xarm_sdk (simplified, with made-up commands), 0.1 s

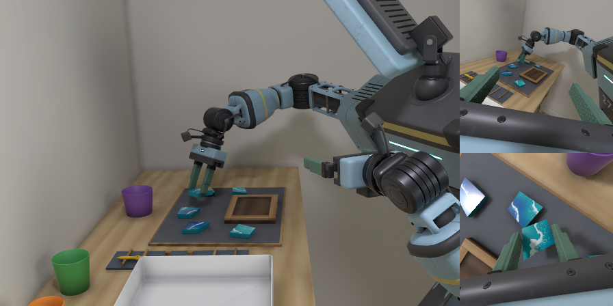R 524 -514 76, 40 13 -91, 32 -95 1, 47. L 432 111 299, 0 -100 -7, -100 0 -2, 110. Base. Camera 930 927 567, -32 -91 -25, -94 35 -5
right.set_servo_cartesian([524.5, -513.8, 75.9, 179.4, -25.1, 18.9])
right.set_gripper_position(366)
left.set_servo_cartesian([432.2, 111.4, 298.5, -166.9, -85.9, -103.1])
left.set_gripper_position(850)
base.move(0.0, 0.0, 0.0)

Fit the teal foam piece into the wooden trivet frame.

right.set_servo_cartesian([499.4, -475.1, 76.1, 179.7, -24.8, 28.3])
right.set_gripper_position(343)
left.set_servo_cartesian([432.2, 111.4, 298.8, -166.8, -85.9, -103.3])
base.move(-0.1, 0.2, 0.0)
